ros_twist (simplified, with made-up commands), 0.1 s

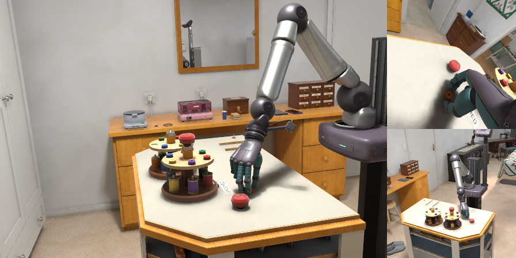R 514 173 30, 0 0 -100, 75 66 0, 32, tips 15 23 124, 24 70 125, 6 70 125, -10 40 66, -21 39 59. Base. Camera 852 1077 432, -19 -96 -23, -98 20 -5

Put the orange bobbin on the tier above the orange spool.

twist: {linear: {x: 0.000, y: 0.000, z: 0.000}, angular: {x: 0.00, y: 0.00, z: 0.00}}
gripper: {position: 0.027}
thumb: {thumb_x: -0.001, thumb_y: 0.056, thumb_z: 0.000}
index: {index_x: 0.000, index_y: -0.055, index_z: 0.000}
middle: {middle_x: 0.000, middle_y: -0.055, middle_z: 0.000}
ring: {ring_x: 0.000, ring_y: 0.000, ring_z: 0.000}
little: {little_x: 0.000, little_y: 0.000, little_z: 0.000}
cmd_vel: {linear: {x: 0.000, y: 0.000}, angular: {z: 0.00}}
